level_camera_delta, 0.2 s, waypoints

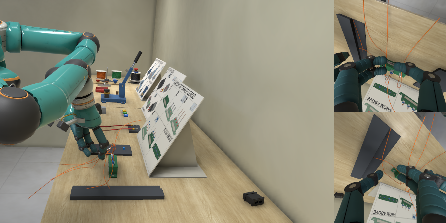R -172 332 879, 20 95 23, -75 0 66, 30, tips 0 -24 146, 12 23 147, -12 23 147. L -225 364 979, 43 89 -15, -35 32 88, 12, tips 0 15 129, 12 -14 131, -12 -14 130. Base. Camera 435, 2 22 98, 100 -9 0

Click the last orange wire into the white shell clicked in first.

R500500500500500500499t500500500i500500500m500500500 L498516487499502501501t500500500i500500500m500499500 B500500500
